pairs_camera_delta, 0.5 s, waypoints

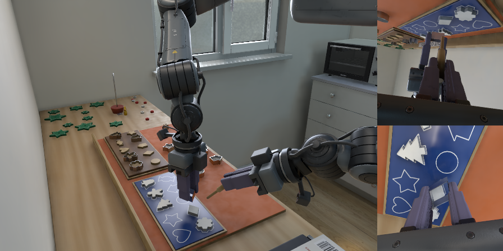R 0 165 725, 3 92 39, 56 -33 76, 27. L 92 125 646, -77 32 55, -43 36 -82, 11. Base. Camera 499, -3 -92 -39

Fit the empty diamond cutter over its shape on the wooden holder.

R: position x=-65 y=-49 z=+119 rotation rx=+1.5 ry=+35.2 rz=+14.5 grip=-27 | L: position x=+2 y=-23 z=+41 rotation rx=-0.2 ry=-3.8 rz=-1.8 grip=-11 | base forward=+0 left=+0 turn_left=+0.0
